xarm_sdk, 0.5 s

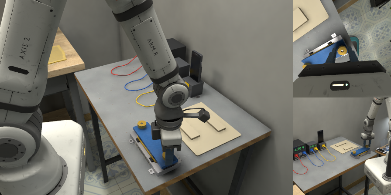R 410 41 58, 0 0 -100, -7 -100 0, 38. Camera 288 -419 598, 11 81 -58, 99 -15 -2
arm.set_servo_cartesian([410.2, 40.9, 57.9, 179.8, 0.2, -4.1])
arm.set_gripper_position(290)

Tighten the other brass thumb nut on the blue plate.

arm.set_servo_cartesian([410.1, 40.5, 58.0, 180.1, 0.0, -4.1])
arm.set_gripper_position(182)
